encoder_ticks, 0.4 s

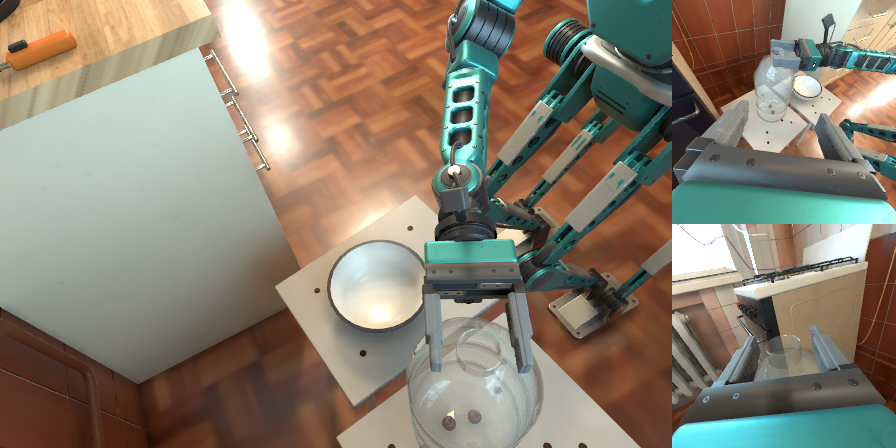R joints 50 -19 -58 44 -45 8 -103, 564 296 790, 50 87 0, 87 -50 0, 72. L joints -30 51 57 109 111 -80 128, 353 441 853, 64 -59 -49, -68 -73 -1, 94. Torso joints 24. Camera 689 405 1244, -13 -58 -80, -89 43 -17
2615,1829,1392,2543,1532,2143,880,72,1704,2626,2699,3285,3314,1140,3507,94,24

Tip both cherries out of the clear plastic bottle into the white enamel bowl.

2615,1829,1392,2543,1532,2143,880,32,1704,2626,2699,3285,3314,1140,3507,94,24
